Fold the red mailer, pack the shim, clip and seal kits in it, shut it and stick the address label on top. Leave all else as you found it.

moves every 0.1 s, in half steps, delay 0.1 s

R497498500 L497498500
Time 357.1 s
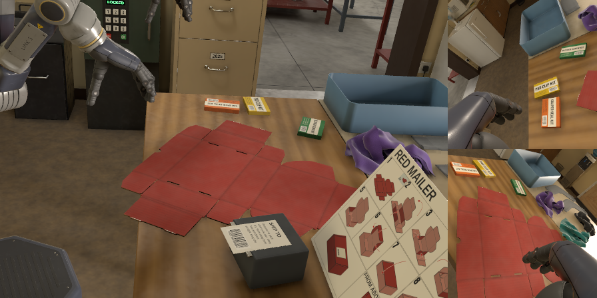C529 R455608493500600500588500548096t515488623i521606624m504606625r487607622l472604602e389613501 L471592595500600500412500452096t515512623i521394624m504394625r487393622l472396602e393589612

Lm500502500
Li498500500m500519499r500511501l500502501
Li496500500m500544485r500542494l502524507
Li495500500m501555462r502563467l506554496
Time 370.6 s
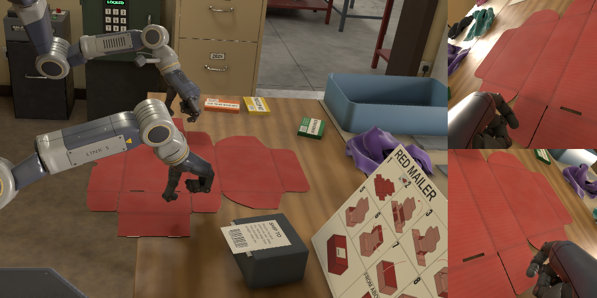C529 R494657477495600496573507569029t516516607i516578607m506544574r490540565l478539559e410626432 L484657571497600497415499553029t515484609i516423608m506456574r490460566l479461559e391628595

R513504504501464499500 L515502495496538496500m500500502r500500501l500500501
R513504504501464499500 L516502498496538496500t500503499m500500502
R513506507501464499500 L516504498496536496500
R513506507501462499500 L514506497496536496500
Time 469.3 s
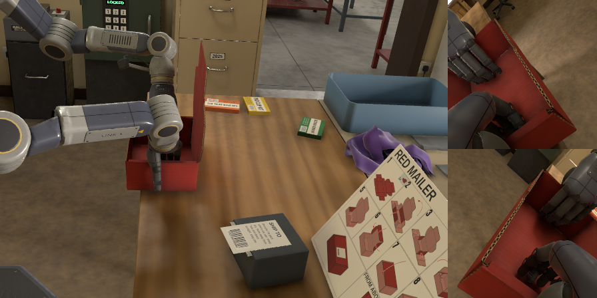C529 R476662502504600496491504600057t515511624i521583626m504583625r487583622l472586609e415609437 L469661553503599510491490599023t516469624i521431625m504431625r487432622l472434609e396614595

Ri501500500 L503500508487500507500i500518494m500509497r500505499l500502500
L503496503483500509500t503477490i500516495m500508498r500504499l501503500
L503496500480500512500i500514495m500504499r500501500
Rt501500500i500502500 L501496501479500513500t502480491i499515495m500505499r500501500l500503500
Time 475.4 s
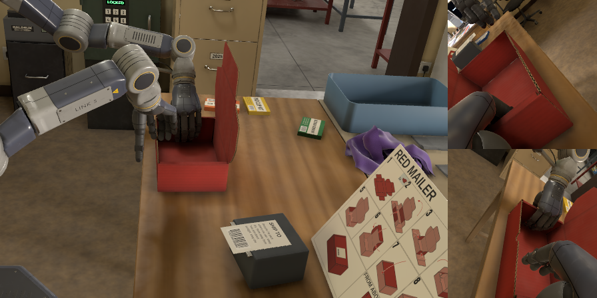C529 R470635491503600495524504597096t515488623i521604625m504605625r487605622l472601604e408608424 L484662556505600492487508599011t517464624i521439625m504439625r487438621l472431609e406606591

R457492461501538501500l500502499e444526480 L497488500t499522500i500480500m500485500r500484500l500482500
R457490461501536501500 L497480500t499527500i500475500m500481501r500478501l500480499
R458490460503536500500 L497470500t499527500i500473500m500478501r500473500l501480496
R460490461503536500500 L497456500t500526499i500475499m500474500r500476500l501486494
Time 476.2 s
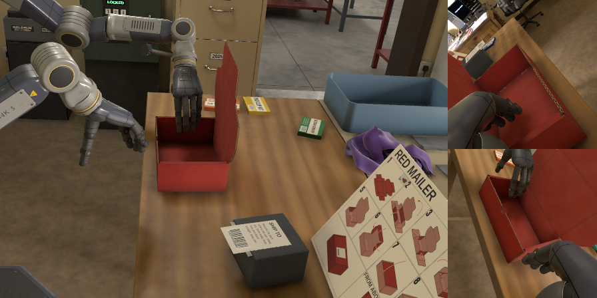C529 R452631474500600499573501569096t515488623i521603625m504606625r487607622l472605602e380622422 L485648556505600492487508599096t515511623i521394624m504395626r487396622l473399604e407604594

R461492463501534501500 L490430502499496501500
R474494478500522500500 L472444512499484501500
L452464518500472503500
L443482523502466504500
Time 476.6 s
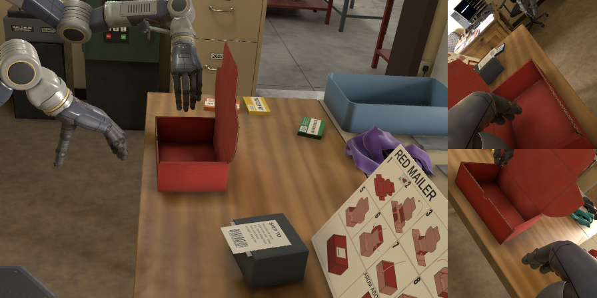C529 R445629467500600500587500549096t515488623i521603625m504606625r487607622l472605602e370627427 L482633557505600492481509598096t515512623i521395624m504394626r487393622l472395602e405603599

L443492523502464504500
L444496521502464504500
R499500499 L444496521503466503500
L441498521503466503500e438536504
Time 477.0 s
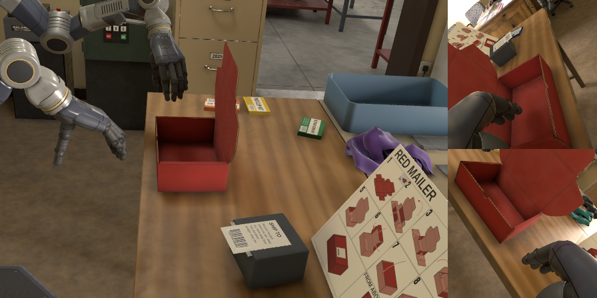C529 R445629467500600500587500549096t515488623i521603625m504606625r487607622l472605602e370627427 L470631562504600495456507589096t515512623i521395624m504394626r487393622l472395602e391613603

L441498521500464503500
L443496523500464503500
L443496523502466504500
L444496521502466504500
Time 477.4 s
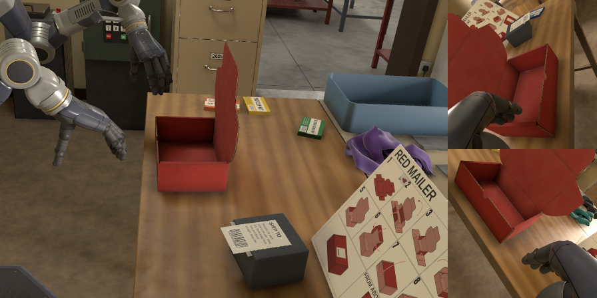C529 R445629467500600500587500550096t515488623i521603625m504606625r487607622l472605602e370627427 L457630567504600496433505574096t515512623i521395624m504394626r487393622l472395602e377622602

L444496521502466504500
L443496523503466503500
L443498523503466503500
L443498523503466506500
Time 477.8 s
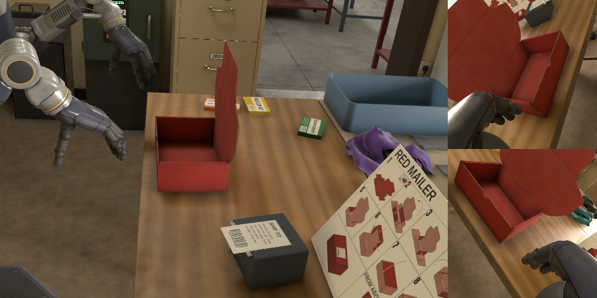C529 R445629467500600500587500550096t515488623i521603625m504606625r487607622l472605602e370627427 L445629572503600498416503554096t515512623i521395624m504394626r487393622l472395602e365628595

L447496521503468506500
L468498513500480503500
hold
L499500501501500501500
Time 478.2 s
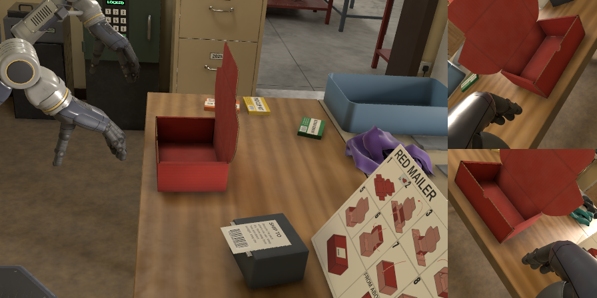C529 R445629467500600500587500550096t515488623i521603625m504606625r487607622l472605602e370627427 L435629576501600499406501534096t515512623i521395624m504394626r487393622l472395602e358632586

hold
hold
B504495503
B511486507
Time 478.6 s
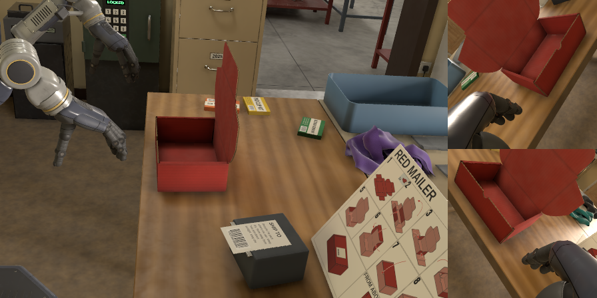C529 R445629467500600500587500550096t515488623i521603625m504606625r487607622l472605602e370627427 L435629576500600500406500534096t515512623i521395624m504394626r487393622l472395602e358632587

L501500496 B520476512
R505504491501500501500 B527468516
B533461520
B537456523
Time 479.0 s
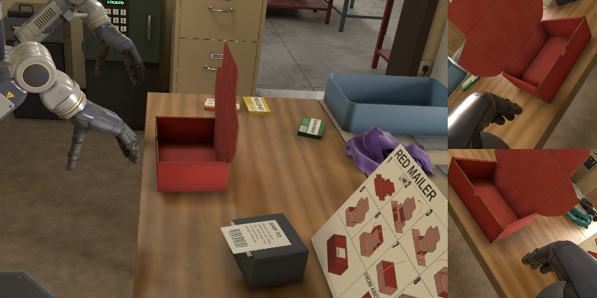C529 R454629462500600500585500552096t515488623i521603625m504606625r487607622l472605602e381627420 L441629571500600500405500531096t515512623i521395624m504394626r487393622l472395602e364632579

B540452525
B541452526
B540453525
B537456523
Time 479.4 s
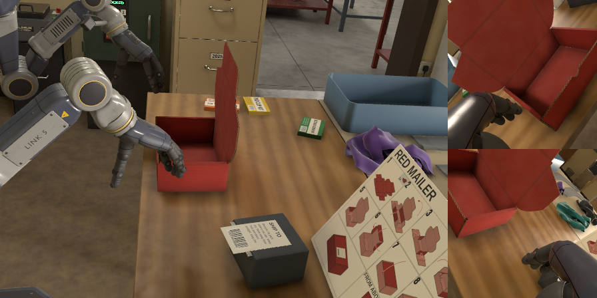C529 R477629452500600500581500559096t515488623i521603625m504606625r487607622l472605602e407627405 L456629560500600500403500524096t515512623i521395624m504394626r487393622l472395602e378632562

B533461520
B527467517
B520475513
B512485508
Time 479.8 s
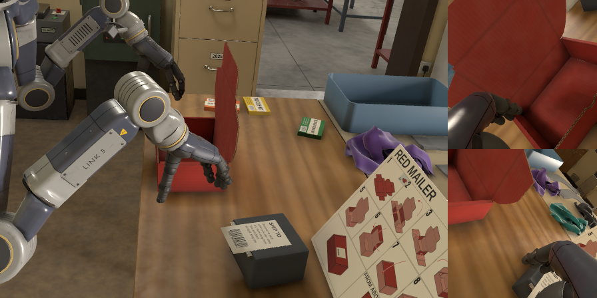C529 R498629445499600500577500564096t515488623i521603625m504606625r487607622l472605602e430627393 L469629551500600500402500518096t515512623i521395624m504394626r487393622l472395602e391632549

hold
hold
hold
hold
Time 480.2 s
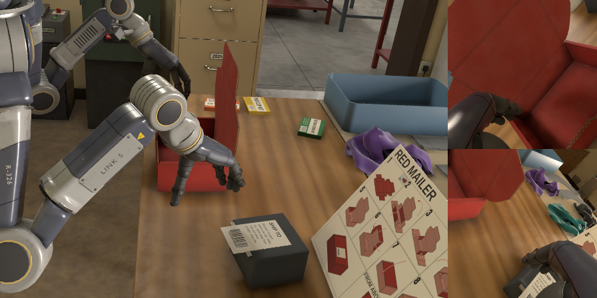C529 R501629444500600500576500565096t515488623i521603625m504606625r487607622l472605602e435627391 L472629550500600500401500516096t515512623i521395624m504394626r487393622l472395602e394632546

hold
hold
hold
hold
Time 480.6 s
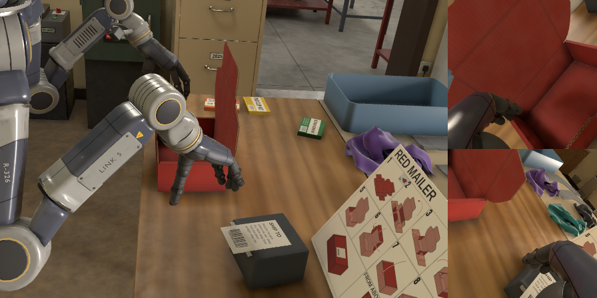C529 R501629444500600500576500565096t515488623i521603625m504606625r487607622l472605602e435627391 L472629550500600500401500516096t515512623i521395624m504394626r487393622l472395602e394632546

hold
hold
R519506463500486500500
R539512427500470500500
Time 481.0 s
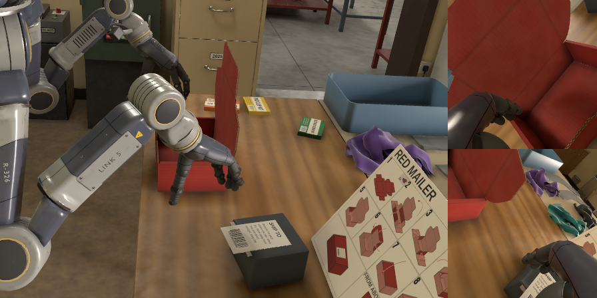C529 R501629444500600500576500565096t515488623i521603625m504606625r487607622l472605602e435627391 L472629550500600500401500516096t515512623i521395624m504394626r487393622l472395602e394632546

R546512411500464500500
R545512413501464499500
R545512413501466499500
R543512414500466500500
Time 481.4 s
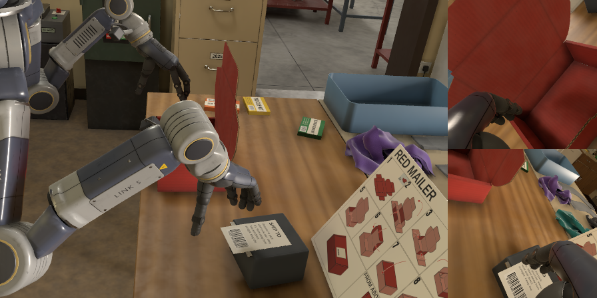C529 R511632427500600500558500581096t515488623i521603625m504606625r487607622l472605602e437621382 L472629550500600500401500516096t515512623i521395624m504394626r487393622l472395602e394632546

R545516416500464500500e537454458
R543520417499464499500e540452464
R542530418499466499500e542456474
R538542426500470500500
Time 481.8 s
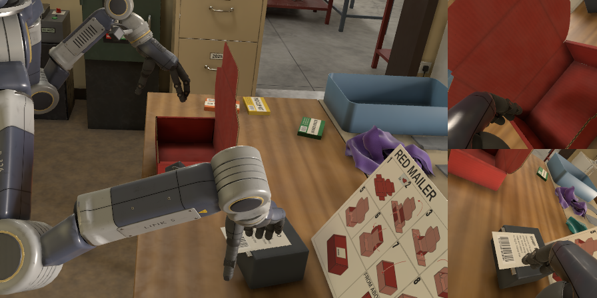C529 R521636408500600500534500594096t515488623i521603625m504606625r487607622l472605602e445612374 L472629550500600500401500516096t515512623i521395624m504394626r487393622l472395602e394632546

R524564451500480500500
R509578479
R500556494499498499500
R497518500
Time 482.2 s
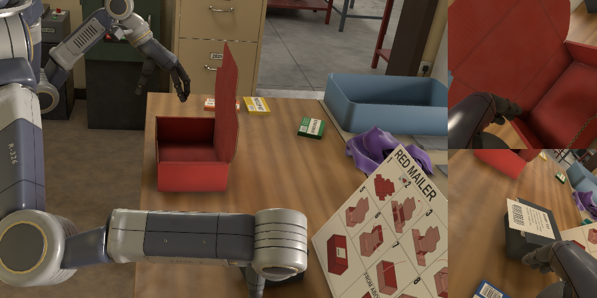C529 R527649397499600501520500598096t515488623i521603625m504606625r487607622l472605602e451609374 L472629550500600500401500516096t515512623i521395624m504394626r487393622l472395602e394632546

hold
R497498500499500499500
R499502499t500509501i500497500m500496500r500496500l500497502
R503524494500502500500t500516501i500489500m500488500r500488500l500491505
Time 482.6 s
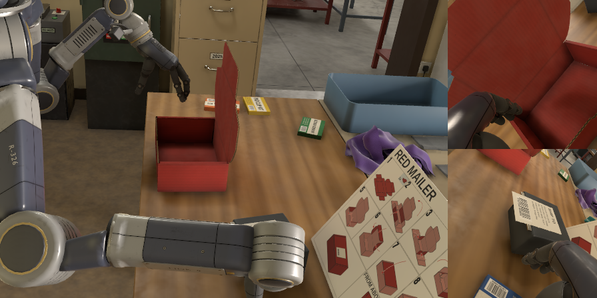C529 R527652397500600500519500598096t515488623i521603625m504606625r487607622l472605602e450609374 L472629550500600500401500516096t515512623i521395624m504394626r487393622l472395602e394632546

R507548487500504500500t500515501i500490500m500488500
R505552489500504500500t500513500i500493499m500488500r500489500l500491504
R503542494t499506500i500491499m500488500r500489500l501490503
R500526497t499507500i500490500m500489500r500489500l500490502
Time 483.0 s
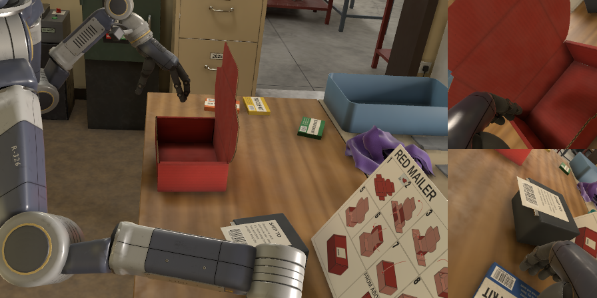C529 R528660395500600500521500598073t516504624i521592626m504593625r487594622l472595607e451611376 L472629550500600500401500516096t515512623i521395624m504394626r487393622l472395602e394632546

R497512500t500505500i499500500m500501500r500496500l500497501
R497506500t501513500i500501501
Rt501514500i500500501m500503500
Rt501514500i500495500m500498500r500499500l500499500
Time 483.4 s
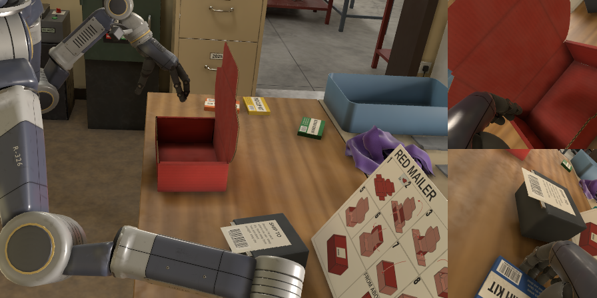C529 R529663394500600500521500598067t515507624i521589626m504589625r487588622l472588609e451611377 L471629550500600500401500516096t515512623i521395624m504394626r487393622l472395602e394632546

Ri500493500m500496500
Rt500514499i500493500m500495500
Rt500515499i500493500
Rt500517499i500492500
R499496501t500518499i500491500e500494494
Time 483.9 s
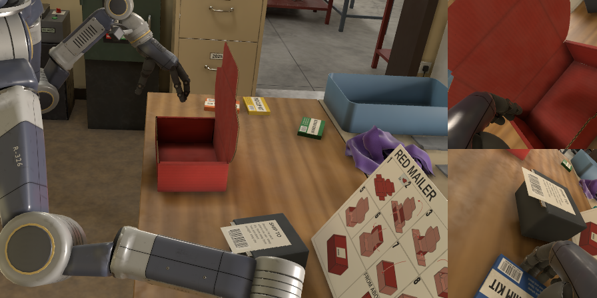C529 R529663394500600500521500598066t515509624i521589626m504590625r487589622l472587609e451611377 L472629550500600500401500516096t515512623i521395624m504394626r487393622l472395602e394632546

R499468501e498490490
R499434501t500520498i500490500m500495500r501497500e498484484
R496408502e501478479
R493400507500502500500t500522497i500488500m500494499e502478480
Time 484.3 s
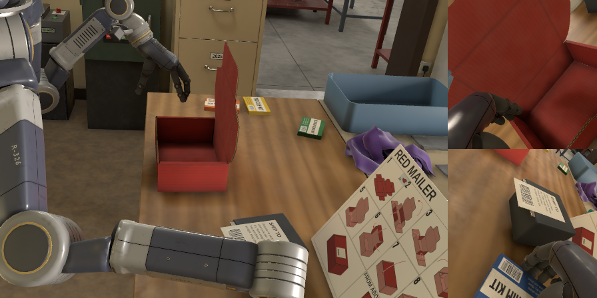C529 R529654394500600500522500598065t515509625i521589626m504590626r487589622l472587609e451609375 L472629550500600500401500516096t515512623i521395624m504394626r487393622l472395602e394632546

R481410532500512500500e487498490
R466428559500522500500e469518501
R454452580500530500500e458534515
R450468590500534500500e457542525
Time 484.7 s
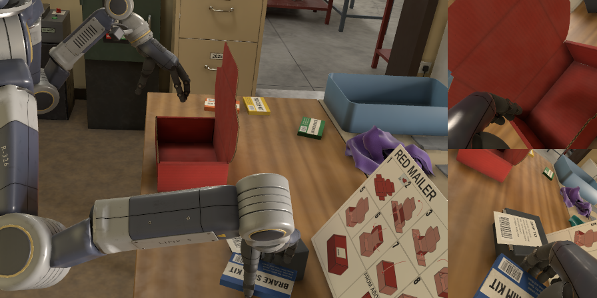C529 R524637403500600499533500595065t515510625i521589626m504590625r488589622l472587609e448609372 L472629550500600500401500516096t515512623i521395624m504394626r487393622l472395602e394632546

R448476595501534501500e461546532
R447480596501534501500e467544538
R447482596500536500500e470540543
R448484595501536499500e477536544
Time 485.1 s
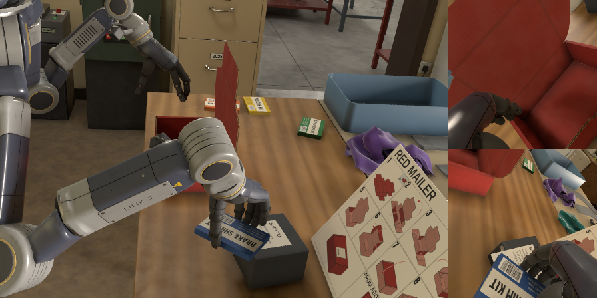C529 R513632423500600499556500583065t515510625i521589626m504590625r488590622l472587609e439619379 L472629550500600500401500516096t515512623i521395624m504394626r487393622l472395602e394632546

R448484595503534500500e484532546
R450484587501532501500e495526543
R467490554501520501500e501514525
R488496519
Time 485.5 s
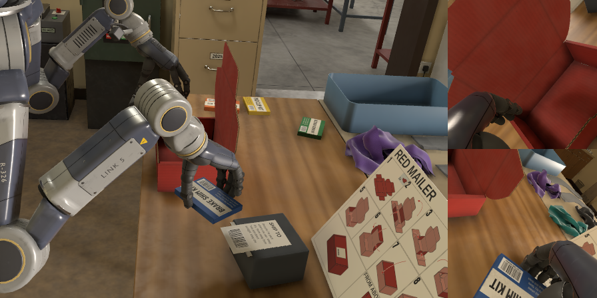C529 R502629443500600500575500567065t515510625i521589626m504590625r488590622l472587609e435626389 L472629550500600500401500516096t515512623i521395624m504394626r487393622l472395602e394632546

R499498499500500500500
hold
R499500499
hold
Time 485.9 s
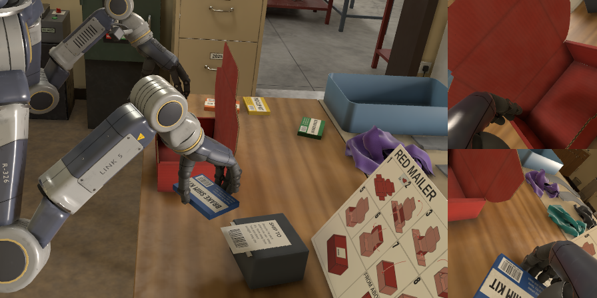C529 R502629443500600500575500566065t515510625i521589626m504590625r488590622l472587609e435626390 L472629550500600500401500516096t515512623i521395624m504394626r487393622l472395602e394632546

B500502499
B499508494
B497517488
B495527482
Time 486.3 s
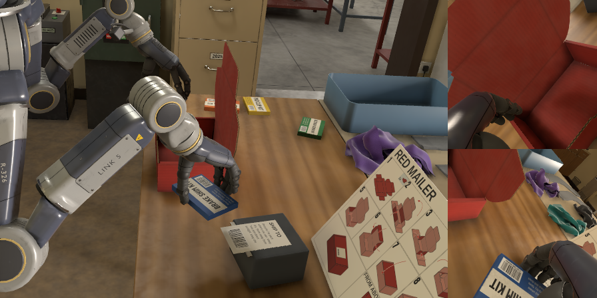C529 R501629443500600501576500565065t515510625i521589626m504590625r488590622l472587609e434626391 L472629550500600500402500517096t515512623i521395624m504394626r487393622l472395602e394632547

B494536476
B493544471
B492550466
B491556462
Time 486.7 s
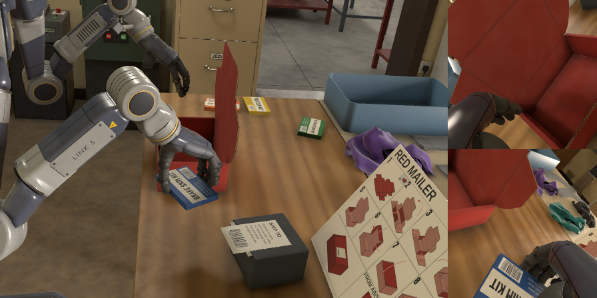C529 R491629451500600500581500559065t515510625i521589626m504590625r488590622l472587609e422626401 L471629560500600500403500525096t515512623i521395624m504394626r487393622l472395602e393632560

B491560459
B491564457
B490567455
B490568453
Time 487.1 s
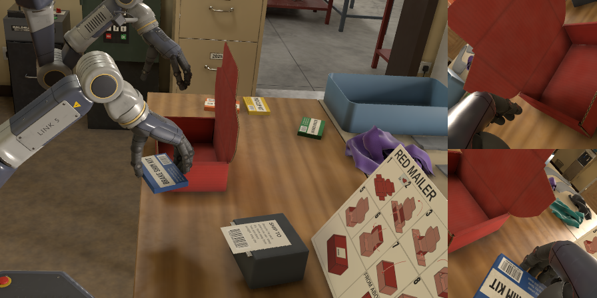C529 R478629462500600501588500548065t515510625i521589626m504590625r488590622l472587609e404626422 L471629573500600500407500537096t515512623i521395624m504394626r487393622l472395602e394632583

B490568454
B490567455
B491564457
B492559459
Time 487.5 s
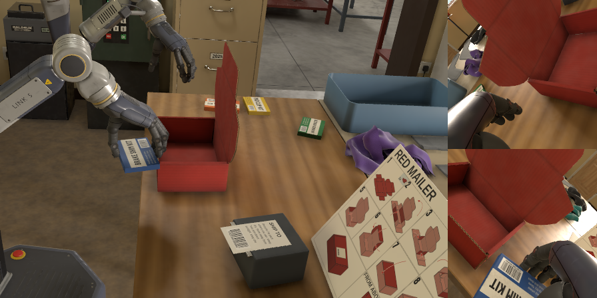C529 R465629478500600500594500535065t515510625i521589626m504590625r488590622l472587609e385626448 L473629589500600500413500550096t515512623i521395624m504394626r487393622l472395602e399632609

B492554463
B492548467
B493542472
B494534477
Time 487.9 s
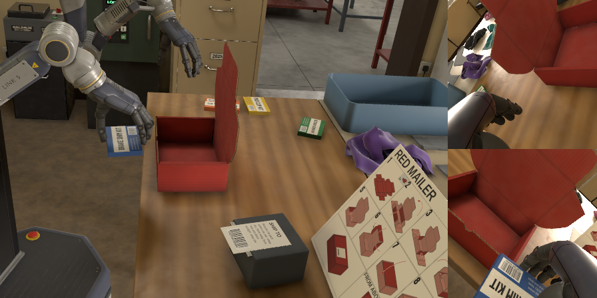C529 R456629491500600500597500525065t515510625i521589626m504590625r488590622l472587609e373626471 L477629600500600500419500559096t515512623i521395624m504394626r487393622l472395602e405632629

B496525483
B497515489
B499506495
hold
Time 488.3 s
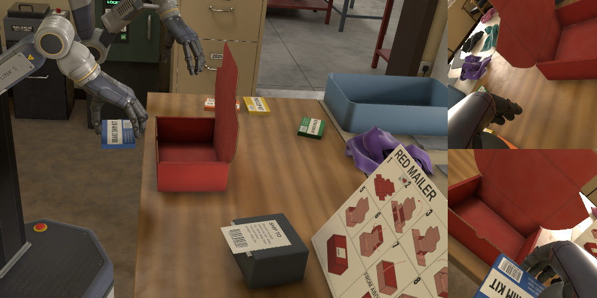C529 R453629497500600500598500520065t515510625i521589626m504590625r488590622l472587609e369626482 L479629605500600500422500563096t515512623i521395624m504394626r487393622l472395602e409632639

hold
hold
hold
hold
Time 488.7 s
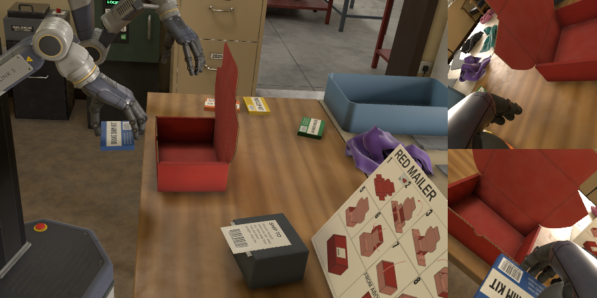C529 R453629496500600500598500520065t515510625i521589626m504590625r488590622l472587609e368626482 L479629604500600500422500563096t515512623i521395624m504394626r487393622l472395602e409632639

hold
hold
hold
R525506526500502500500
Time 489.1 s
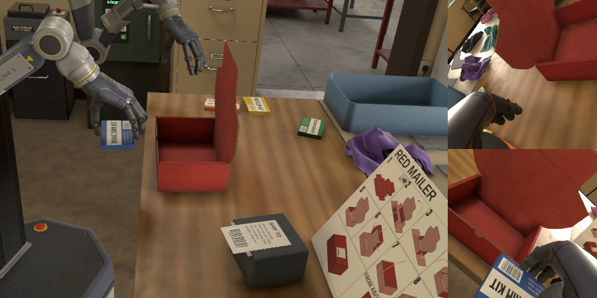C529 R453629496500600500598500520065t515510625i521589626m504590625r488590622l472587609e368626482 L479629604500600500422500563096t515512623i521395624m504394626r487393622l472395602e409632639

R552514550
R564516561500502500500
R564516561499504499500
R562516559499504499500
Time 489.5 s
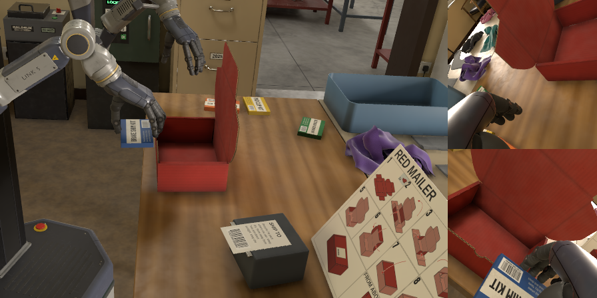C529 R464632506499600500598500519065t515510625i521589626m504590625r488590622l472587609e377625480 L479629604500600500422500563096t515512623i521395624m504394626r487393622l472395602e409632639

R561516561501504499500
R562516559501504499500e566482497
R562516559500504497500r499496500e568480501
R562516559500504497500
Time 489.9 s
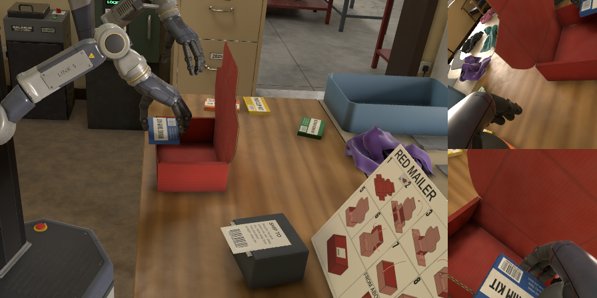C529 R478636519499600500599501516065t515510625i521589626m504590625r488590622l472587609e391622479 L479629604500600500422500563096t515512623i521395624m504394626r487393622l472395602e409632639

R558514555501504499500
R536508535
R512502511499502499500
hold
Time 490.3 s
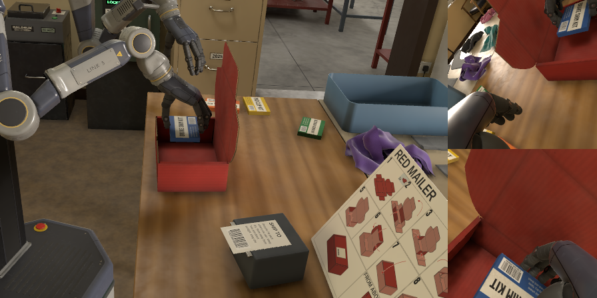C529 R488639529499600500599501514065t515510625i521589626m504590625r487589622l472587609e404619482 L479629604500600500422500563096t515512623i521395624m504394626r487393622l472395602e409632639

hold
R497498500501500499500
hold
R506512500
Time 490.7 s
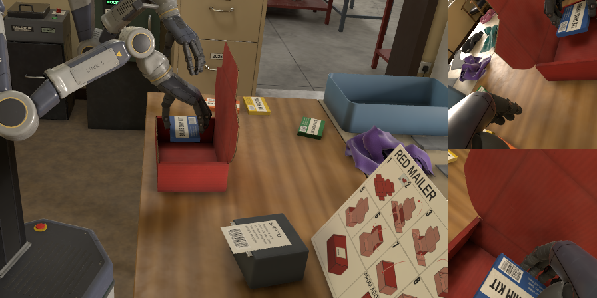C529 R488639529500600500599500514065t515510625i521589626m504590625r487589622l472587609e404619482 L479629604500600500422500563096t515512623i521395624m504394626r487393622l472395602e409632639

R518536501
R521554504
R517560502
R509560503e489510509
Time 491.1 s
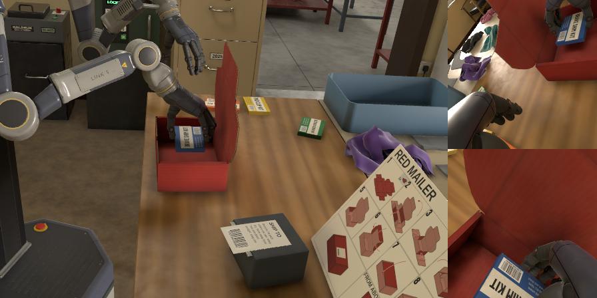C529 R492648529500600500599500514065t515510625i521589626m504590625r487589622l472587609e403620484 L479629604500600500422500563096t515512623i521395624m504394626r487393622l472395602e409632639

R504560501e487510507
R500554500
R497540500
R497526500
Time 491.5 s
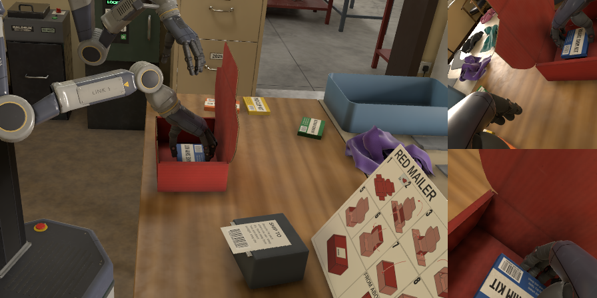C529 R493660529500600500599500514065t515510625i521589626m504590625r487589622l472587609e400622486 L479629604500600500422500563096t515512623i521395624m504394626r487393622l472395602e409632639

R499516499
R499510499
hold
Rt499522497r501496500
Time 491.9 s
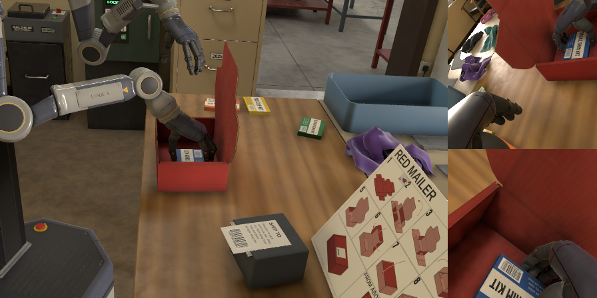C529 R493663529501600500599499514065t515510624i521589626m504589625r487589622l472587609e399623487 L479629604500600500422500563096t515512623i521395624m504394626r487393622l472395602e409632639

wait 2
R497504500t499511499i500494500m500497500r500498500
R497502500t500501500i500501500m500500501r499500500
Rt500499500i500502500m500502500r500502500l500502500
R497498500t500498500i500503500m500503500r500503500l500503500
R497494500t500497500i500504500m500505500r500504500l500503499
R497482500t500489500i500507500m500508500r500508500l500508497
